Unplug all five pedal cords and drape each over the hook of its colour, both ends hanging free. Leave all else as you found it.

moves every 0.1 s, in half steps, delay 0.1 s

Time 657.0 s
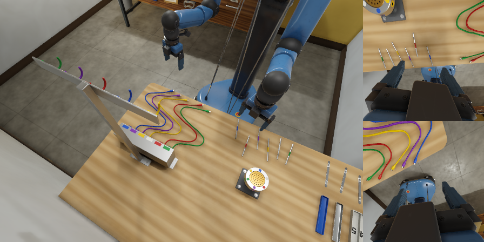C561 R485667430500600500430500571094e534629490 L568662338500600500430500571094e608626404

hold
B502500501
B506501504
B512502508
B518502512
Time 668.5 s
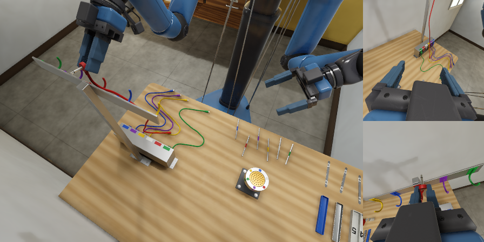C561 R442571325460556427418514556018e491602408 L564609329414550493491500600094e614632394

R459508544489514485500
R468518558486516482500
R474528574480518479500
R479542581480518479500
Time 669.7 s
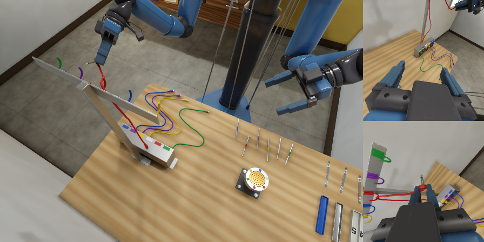C561 R427606365458549424464568564018e499627447 L564609329414550493491500600094e614632394

R514602485493516476500
R522598468495514476500
R529592453497512479500
R535580438499510485500
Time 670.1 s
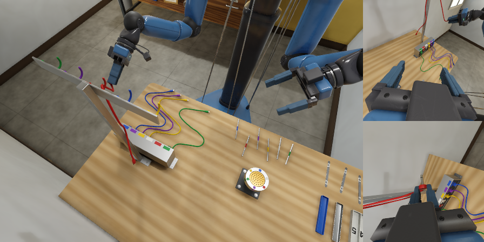C561 R431627360459553426485577562018e508630453 L564609329414550493491500600094e614632394

R541568430502506490500
R542558424504504493500
R543552422503502495500
R536540434503502495500
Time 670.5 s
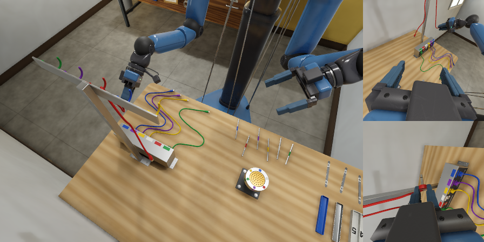C561 R439641345459556427494578563018e510630449 L564609329414550493491500600094e614632394

R525528455
R514514477
hold
hold
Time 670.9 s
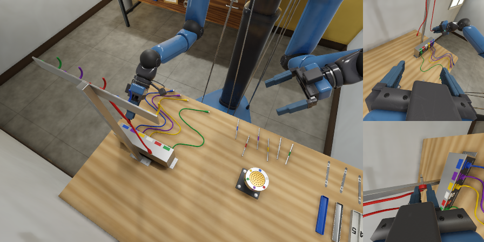C561 R444646336460557428496577563018e510629444 L564609329414550493491500600094e614632394

hold
R500502500502500500518
R502502500
R503502505
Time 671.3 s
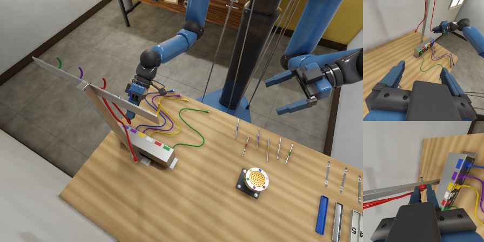C561 R444647336460557428496577564018e510629444 L564609329414550493491500600094e614632394

R503500507
R502498509502498500500
R507500514505494505500
R511502521508488510500
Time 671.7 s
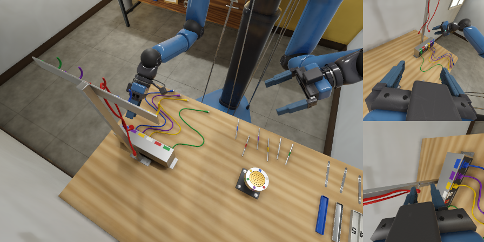C561 R445647338460558429495576565036e511629445 L564609329414550493491500600094e614632394

R516502528509486514500
R516506530511484515500
R514510528513482515500
R511516525512482517500
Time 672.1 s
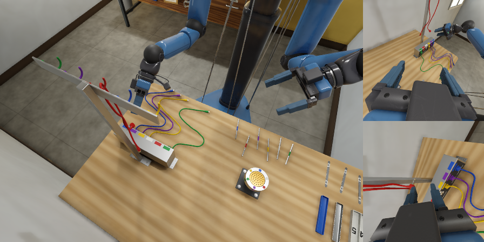C561 R448648344462560429480569569036e514631450 L564609329414550493491500600094e614632394

R506530520514482518500
R503540515516480520500
R498550510517478523500
R496556507518478521500
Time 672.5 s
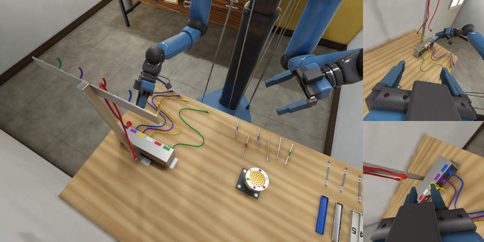C561 R449655348464562430460557572036e516631454 L564609329414550493491500600094e614632394

R494556507516478520500
R494554507516476520500
R496556507517476523500
R495554505517478523500
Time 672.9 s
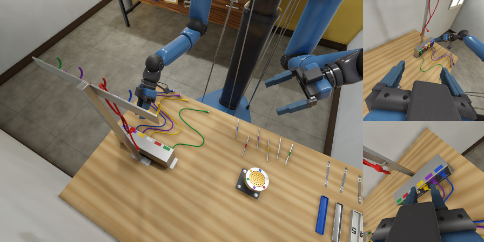C561 R448668349466565432439539569036e515631454 L564609329414550493491500600094e614632394

R494556507518478521500
R494554507518478521500
R494554507515478522500
R493554504515478522500
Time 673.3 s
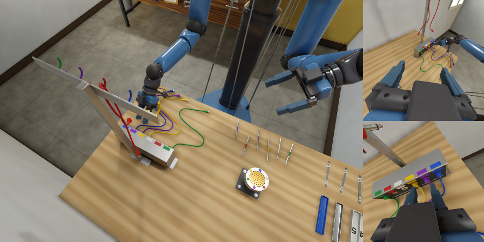C561 R447680351466568436423519561036e514631453 L564609329414550493491500600094e614632394

R491550502516478520500
R490542498514482518500
R486528482510490511500
R483516467503496505500
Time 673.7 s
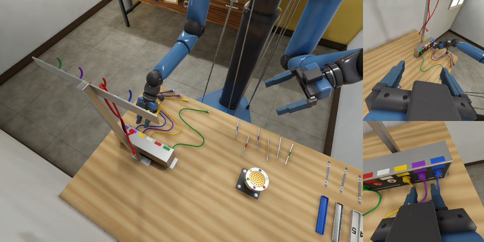C561 R445691351466571438413501550036e512630450 L564609329414550493491500600094e614632394

R483506469
R489502479
R493500488
R496498493
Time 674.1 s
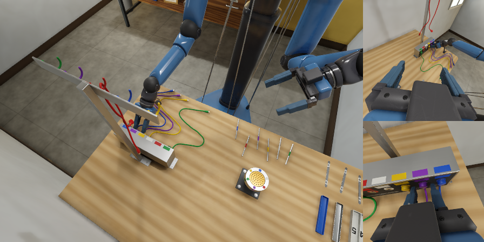C561 R441692344465570438413500549036e507628443 L564609329414550493491500600094e614632394

R499498498
hold
hold
R500500500500500500464
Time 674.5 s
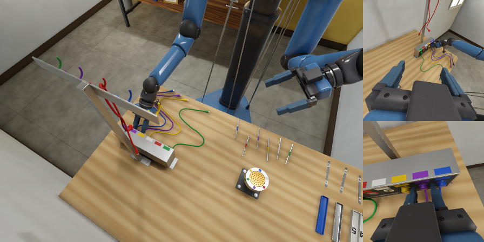C561 R441692344465570438413500549036e507627442 L564609329414550493491500600094e614632394

hold
hold
hold
hold
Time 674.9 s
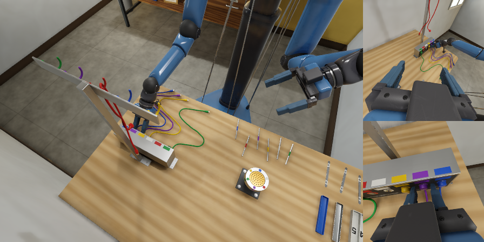C561 R441692344465570438413500549030e507627442 L564609329414550493491500600094e614632394

hold
hold
hold
R503498503
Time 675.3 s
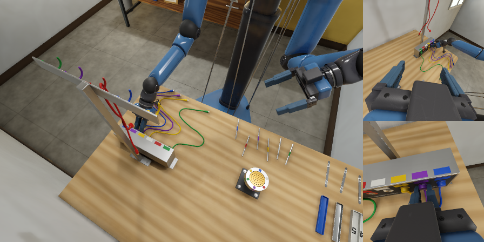C561 R441692344465570438413500549018e506627442 L564609329414550493491500600094e614632394

R509498512
R516498528
R529498550
R538490564
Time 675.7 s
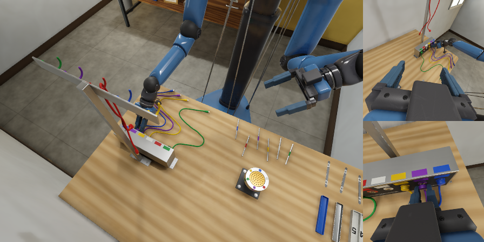C561 R442692346465570438413500549018e508628444 L564610328414550493491499600094e614632394

R535468560
R521440540
R507420516
R496406501
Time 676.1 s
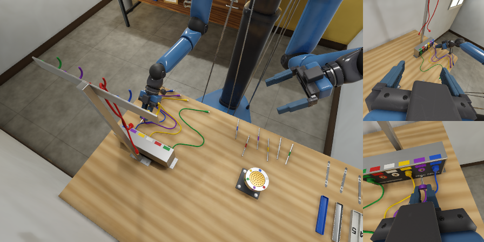C561 R449683358465570438413500549018e516632456 L565609330414550493491500600094e614632394

R490400498498500501500
R488396499495500503500
R490394500495500503500
R489394502495500503500
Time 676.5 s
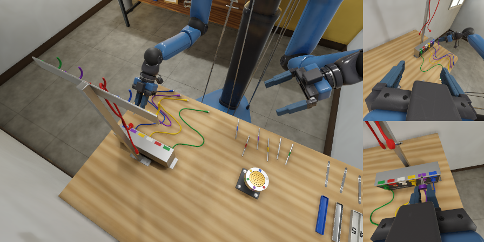C561 R446661357464569437413500549018e517632457 L564609329414550493491500600094e614632394

R487398501495500503500
R486400499496500501500
R486398497496500501500
R488398499495500503500
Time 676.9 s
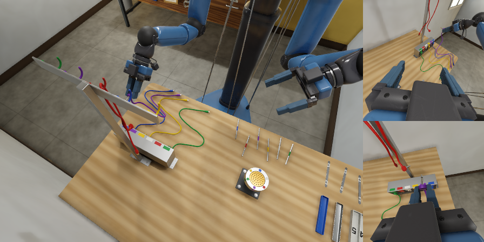C561 R444638357463566434413500549018e513631453 L564609329414550493491500600094e614632394

R488398499495500503500
R488398499495500503500
R488398499495500503500
R488398497495500503500
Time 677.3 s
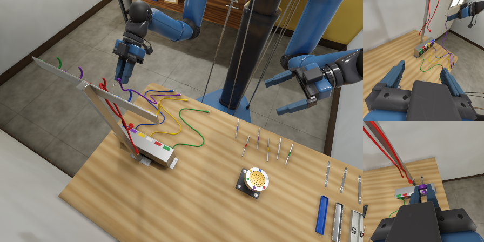C561 R441615357462562432413500549018e506628446 L564609329414550493491500600094e614632394

R485398492495500503500
R483400486495500503500
R481402477496500501500
R478404470496500501500
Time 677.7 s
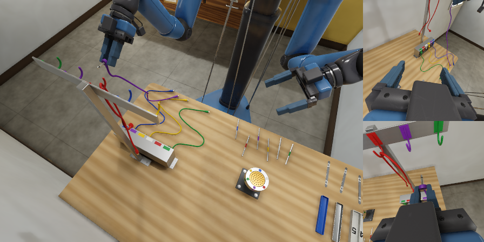C561 R438593355460559430413500549018e496622435 L564609329414550493491500600094e614632394

R478408464495500503500
R478418462
R483438469498500501500
R489460479
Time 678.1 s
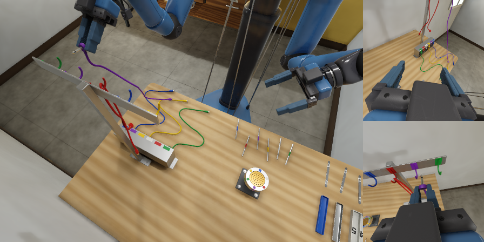C561 R433576348460557429413500549018e486610422 L564609329414550493491500600094e614632394

R494480490498500501500
hold
hold
hold
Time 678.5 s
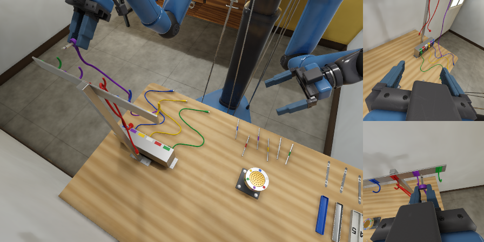C561 R432571345459556428413500549018e483606419 L564609329414550493491500600094e614632394

hold
R490500481
R480500461
R480498446501498502500
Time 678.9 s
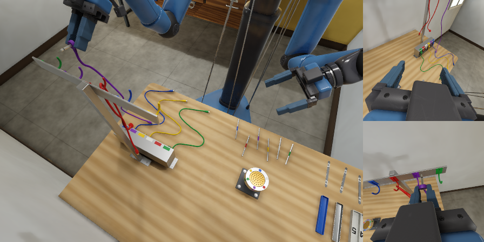C561 R430571342459556428413500549018e483605419 L564609329414550493491500600094e614632394

R489498442503496505500
R515498452504492509500
R541498466507490516500
R553496473508488518500
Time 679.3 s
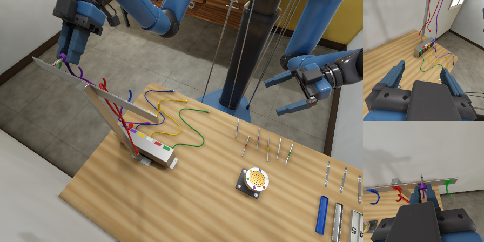C561 R430571331460556428411494545018e483601413 L564609329414550493491500600094e614632394

R555498474508486516500
R556504480508486516500
R558510491508486518500
R565518505507484522500
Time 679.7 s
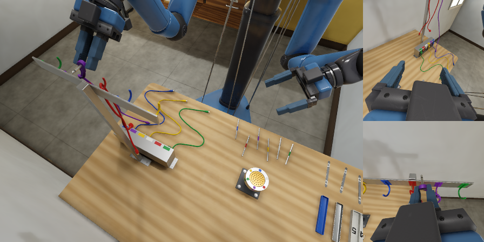C561 R442571327459555428409478535018e490602410 L564609329414550493491500600094e614632394

R574526517506482526500
R581536523506482526500
R585548524507484524500
R585558522509484523500
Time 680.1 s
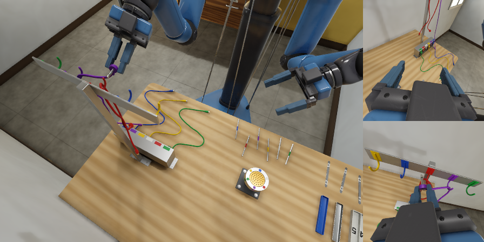C561 R458578330457551425412459522018e501612415 L564609329414550493491500600094e614632394

R583566522511484523500
R581572521511484523500
R577576520511484521500
R563584519511482521500
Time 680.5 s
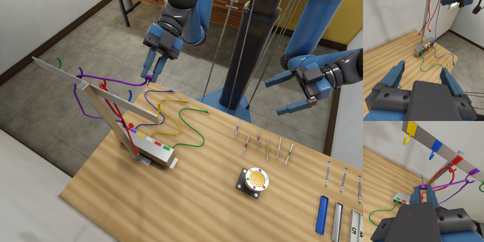C561 R475593335457549424419442509018e514623428 L564609329414550493491500600094e614632394

R543594516513482524500
R520600513513484522500
R498604508516484520500
R479604503516484518500
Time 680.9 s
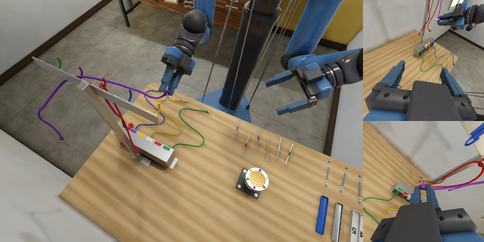C561 R483614338458550424430429492018e521630445 L564609329414550493491500600094e614632394

R463598502516486518500
R447588500513490513500
R433580499510492509500
R419568495509494504500
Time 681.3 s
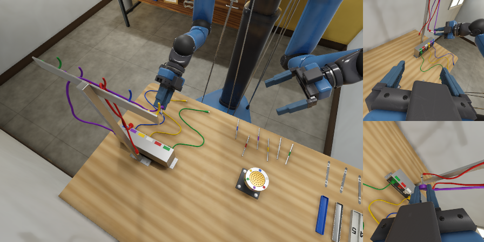C561 R473635338459553426441423478018e521632453 L564609329414550493491500600094e614632394

R411558494508498502500
R407552493506498501500
R409546493506498501500
R425536495506498501500
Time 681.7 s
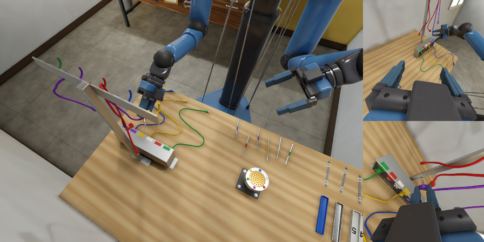C561 R454648336460556427444422472018e516631449 L564609329414550493491500600094e614632394

R448524496
R473512500
hold
hold
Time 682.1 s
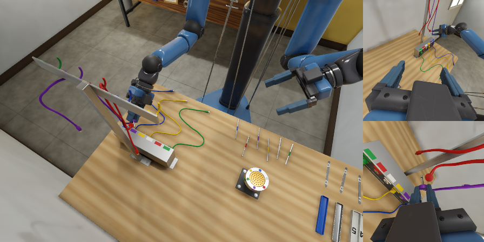C561 R445652336460557428444423470018e511629445 L564609329414550493491500600094e614632394

hold
R498500500500500498518
R500500502
R501502504
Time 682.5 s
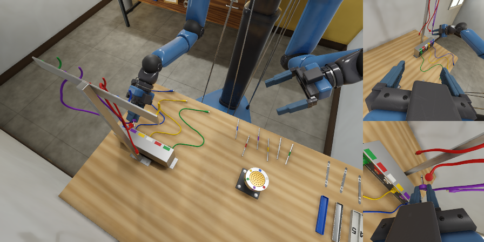C561 R445652336460557428444423470018e511629445 L564609329414550493491500600094e614632394

R504502507
R506498508500502498500
R508500516497506493500
R513504524496510489500
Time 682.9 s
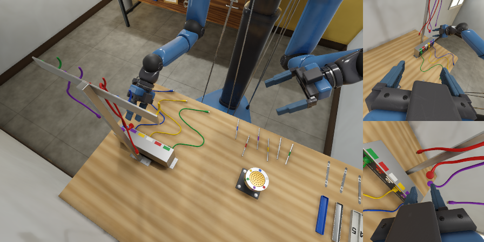C561 R446652338460558429442424471036e512629446 L564609329414550493491500600094e614632394

R518506529495514485500
R521506532494516482500
R525512526492518480500
R529520515492518480500
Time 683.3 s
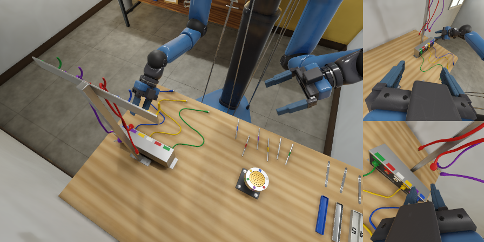C561 R450654344460560431431430481036e515631451 L564609329414550493491500600094e614632394

R535530500491520477500
R537542490491522475500
R541546483491522475500
R542546479491522475500
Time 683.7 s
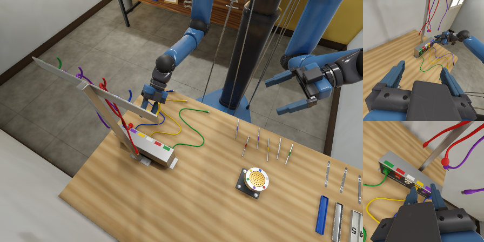C561 R458662344459562433418443497036e518632454 L564609329414550493491500600094e614632394

R542546479492522473500
R542546479490522473500
R541546481489522475500
R541546481491522475500
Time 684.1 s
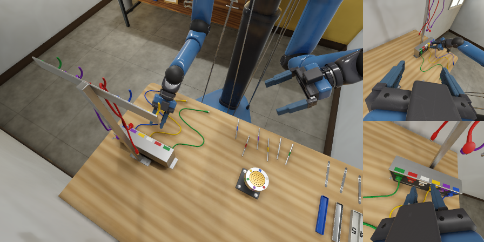C561 R467672339461565435409461516036e519631452 L564609329414550493491500600094e614632394

R544546479492522473500
R544546479490522473500
R542546479492522473500
R542544479492522473500
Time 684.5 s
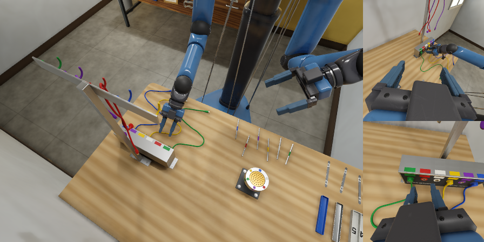C561 R476683334463568437408481534036e520631448 L564609329414550493491500600094e614632394

R538538478491522475500
R528536478493520478500
R509524469495512486500
R492514463
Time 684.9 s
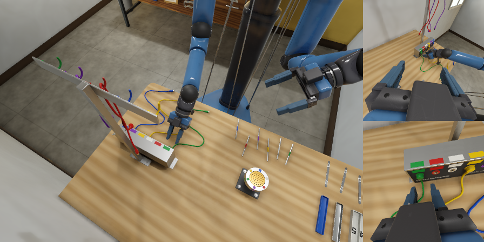C561 R483691329465571439413499548036e520629442 L564609329414550493491500600094e614632394

R487506468
R487502476
R491500488
R496498493
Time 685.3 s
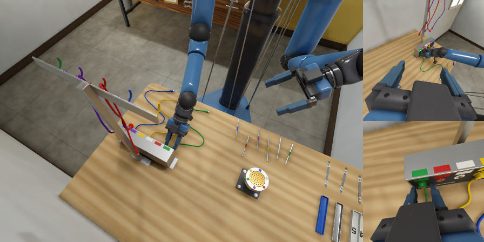C561 R481693322465571439413499549036e518626433 L564609329414550493491500600094e614632394

hold
hold
hold
R500500500500500500464
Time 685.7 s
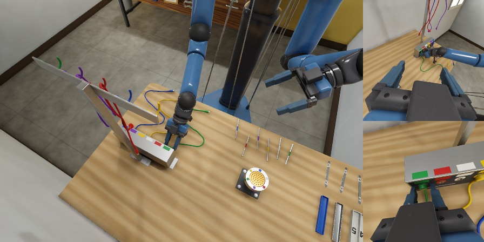C561 R480692322465571438413499549036e517625432 L564609329414550493491500600094e614632394

hold
R500498500
hold
hold
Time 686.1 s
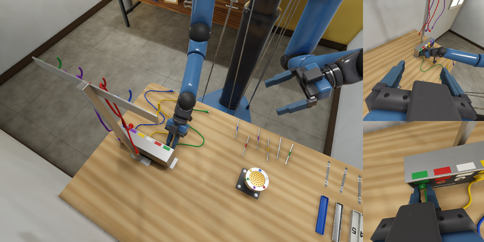C561 R480693322465571439413499549019e517625432 L564609329414550493491500600094e614632394

hold
R503498505
R509498514
R517498531
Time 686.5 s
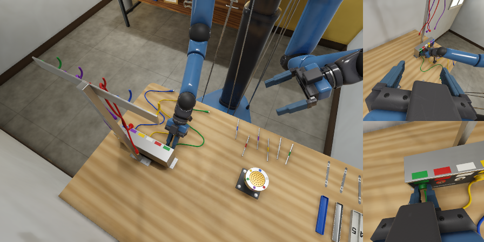C561 R480693322465571439413499549018e517625432 L564609329414550493491500600094e614632394

R531498552
R538488566
R533462559
R516434537
